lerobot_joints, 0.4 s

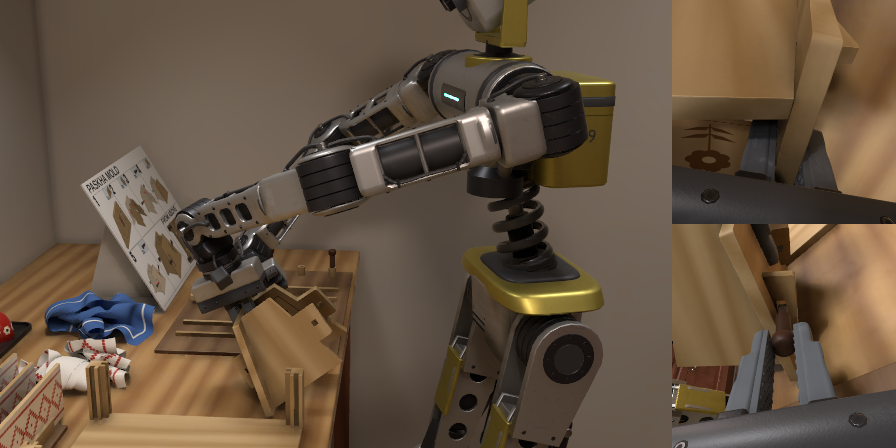R joints 50 45 -96 71 -9 52 -96, 412 -113 825, 2 96 -29, 84 -17 -51, 16. L joints 75 -3 -106 49 103 -87 -53, 429 2 841, -38 9 -92, 89 -22 -39, 11. Torso joints 468. Base. Camera 524 1278 1388, -17 -95 -27, -98 17 0
{"right_j1.pos": 50.4, "right_j2.pos": 45.1, "right_j3.pos": -96.1, "right_j4.pos": 71.1, "right_j5.pos": -9.1, "right_j6.pos": 52.1, "right_j7.pos": -96.4, "right_grip.pos": 14, "left_j1.pos": 74.6, "left_j2.pos": -2.8, "left_j3.pos": -105.9, "left_j4.pos": 48.6, "left_j5.pos": 102.8, "left_j6.pos": -86.7, "left_j7.pos": -53.2, "left_grip.pos": 10, "t1.pos": 467.9, "forward.pos": 0.0, "left.pos": 0.0, "turn_left.pos": 0.0}

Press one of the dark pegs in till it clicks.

{"right_j1.pos": 49.9, "right_j2.pos": 44.5, "right_j3.pos": -95.7, "right_j4.pos": 72.0, "right_j5.pos": -9.1, "right_j6.pos": 50.3, "right_j7.pos": -96.3, "right_grip.pos": 0, "left_j1.pos": 74.4, "left_j2.pos": -2.4, "left_j3.pos": -105.8, "left_j4.pos": 48.9, "left_j5.pos": 102.8, "left_j6.pos": -86.3, "left_j7.pos": -53.4, "left_grip.pos": 0, "t1.pos": 467.7, "forward.pos": -0.1, "left.pos": 0.0, "turn_left.pos": 0.0}
